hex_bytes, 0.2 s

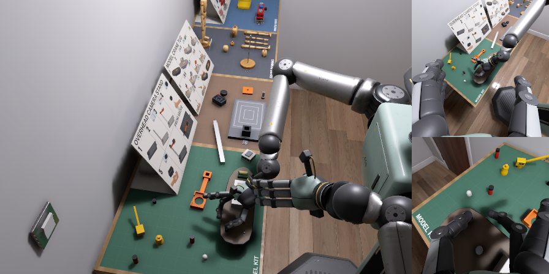R 74 1095 675, -61 66 -44, -59 -2 80, 29, tips 0 -25 146, 23 102 129, 0 22 146, -23 102 129. L 198 728 549, -37 64 67, 91 11 40, 126, tips 0 76 145, 23 -74 147, 0 -74 147, -23 -74 147. Base. Camera 1188, 1 72 70, 100 -1 0

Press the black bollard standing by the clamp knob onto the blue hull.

8007FB7FB800800800C3780080D7F28008008008008008008008008007FF8067FA800800800000800800800800800800800800800800800800800800800
